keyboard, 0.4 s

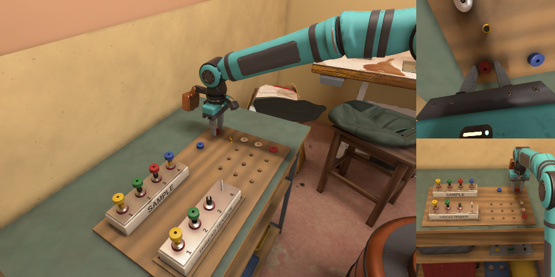R 10 528 777, 0 100 0, -55 0 -83, 38. Camera 1279, -3 59 81, 100 4 0

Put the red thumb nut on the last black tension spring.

> f1 x38
